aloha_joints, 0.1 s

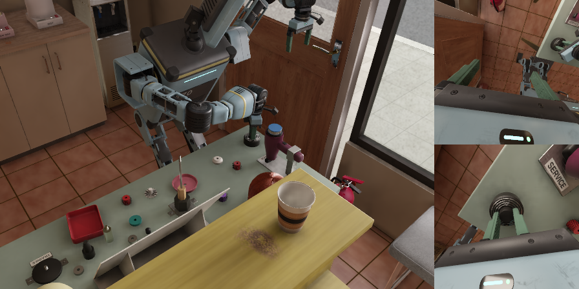R joints 118 -6 -95 91 88 -86 -139, 389 118 844, -1 -1 -100, 83 -56 0, 28. L joints 48 129 6 112 134 -97 20, 326 425 1157, 0 0 -100, 0 -100 0, 110. Torso joints 363. Base. Camera 1335 -890 1900, -59 50 -63, 64 77 2
[0.836, 2.249, 0.098, 1.946, 2.345, -1.700, 0.355, 1.00, 2.059, -0.105, -1.657, 1.587, 1.537, -1.495, -2.422, 0.25, 0.363, 0.000, 0.000, 0.000]

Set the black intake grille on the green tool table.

[0.833, 2.249, 0.099, 1.943, 2.345, -1.700, 0.353, 1.00, 2.051, -0.104, -1.665, 1.583, 1.529, -1.488, -2.425, 0.01, 0.362, 0.000, 0.000, 0.000]
